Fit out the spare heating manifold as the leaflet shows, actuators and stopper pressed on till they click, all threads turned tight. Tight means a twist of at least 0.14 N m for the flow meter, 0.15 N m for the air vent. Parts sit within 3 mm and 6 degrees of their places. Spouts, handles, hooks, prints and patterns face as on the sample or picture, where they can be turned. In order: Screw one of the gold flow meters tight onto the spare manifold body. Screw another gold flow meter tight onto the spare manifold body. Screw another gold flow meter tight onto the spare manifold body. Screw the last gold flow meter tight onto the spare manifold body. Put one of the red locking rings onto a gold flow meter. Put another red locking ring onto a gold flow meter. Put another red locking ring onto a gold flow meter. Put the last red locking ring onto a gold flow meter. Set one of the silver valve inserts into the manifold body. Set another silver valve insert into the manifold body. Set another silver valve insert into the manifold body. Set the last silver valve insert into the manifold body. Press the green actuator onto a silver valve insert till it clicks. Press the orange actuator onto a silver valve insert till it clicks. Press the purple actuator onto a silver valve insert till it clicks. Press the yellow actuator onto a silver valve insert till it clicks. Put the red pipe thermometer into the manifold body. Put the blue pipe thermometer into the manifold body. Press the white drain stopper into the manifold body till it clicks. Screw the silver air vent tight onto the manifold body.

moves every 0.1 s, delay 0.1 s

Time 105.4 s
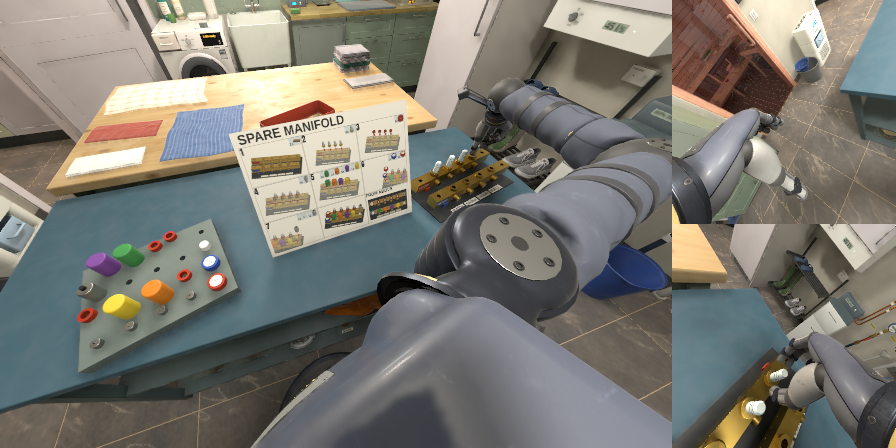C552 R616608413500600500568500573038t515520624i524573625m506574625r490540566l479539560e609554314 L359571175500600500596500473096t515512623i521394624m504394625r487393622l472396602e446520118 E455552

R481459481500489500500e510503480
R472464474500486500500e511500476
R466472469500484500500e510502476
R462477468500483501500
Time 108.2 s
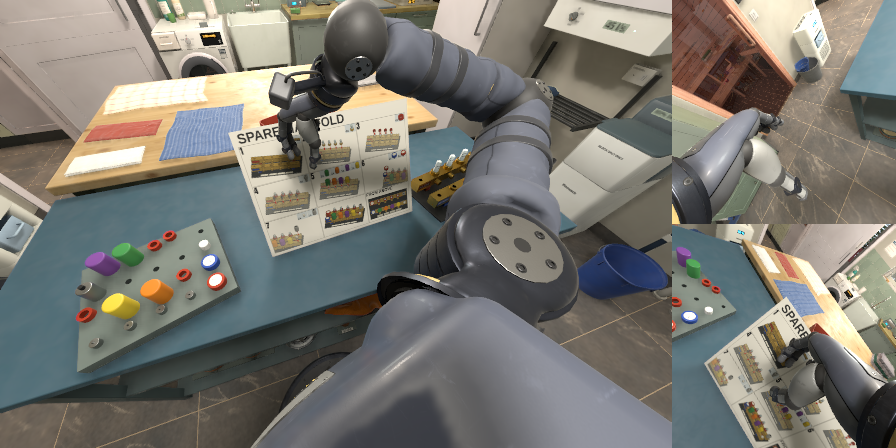C552 R481569342500600500423500564039t515520624i524574625m506574625r490540566l479539560e576547346 L359571175500600500596500473096t515512623i521394624m504394625r488393622l472396602e446520118 E455552

R455516473500494501500
R455517473500496501500
R455517473
R454517475500499500500e442501508
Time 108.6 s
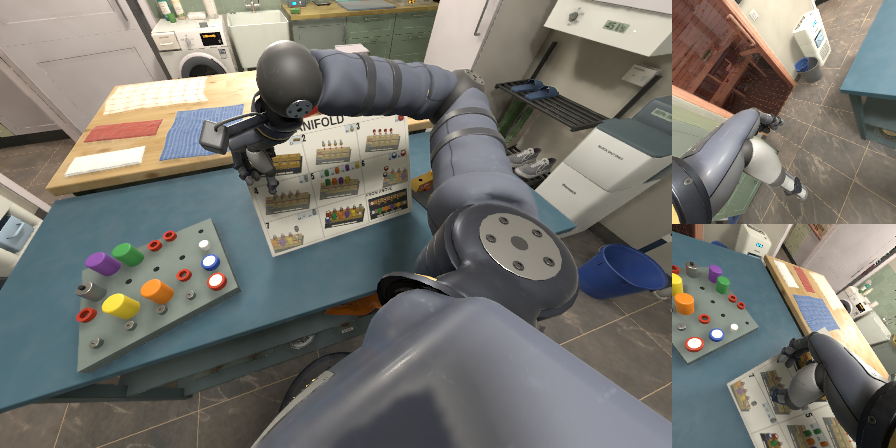C552 R461576331500600500418500558039t515520624i524574625m506574625r490540566l479539560e553547355 L359571175500600500596500473096t515512623i521394624m504394625r488393622l472396602e446520118 E455552

R454517477500498500500e443501502
R454519479500497501500e447505498
R455523479500496501500
R456525479500496501500
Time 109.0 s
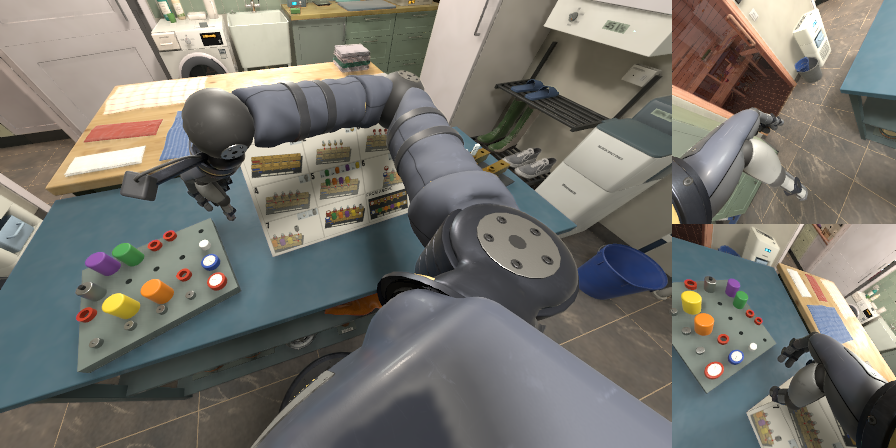C552 R444583322501600500417500555039t515520624i524574625m506574625r490540566l479539560e528548356 L359571175500600500596500473096t515512623i521394624m504394625r487393622l472396602e446520119 E455552

R457525478500495501500
R460525479500495500500
R463524481500496500500
R469522484500496501500e472510488
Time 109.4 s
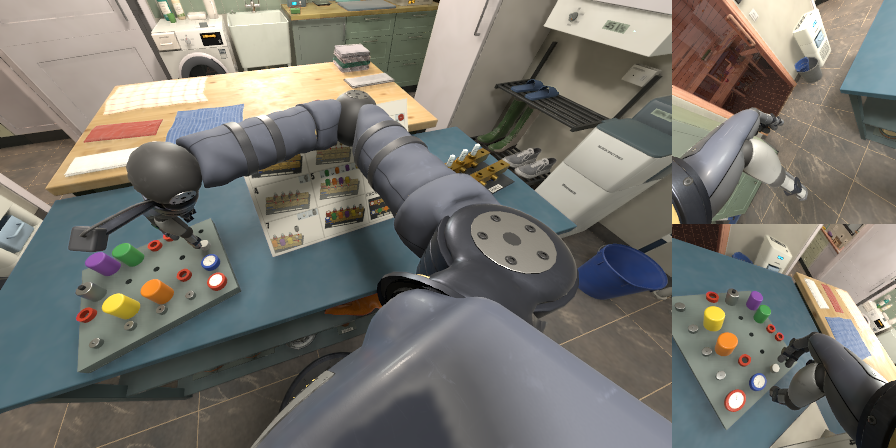C552 R425594312501600500413501549039t515520624i524574625m506574625r490540566l479539560e509554352 L359571175500600500596500473096t515512623i521394624m504394625r488393622l472396602e446520118 E455552

R475521487500496501500e479508490
R481519491
R487516494500499501500
R494513497500499501500
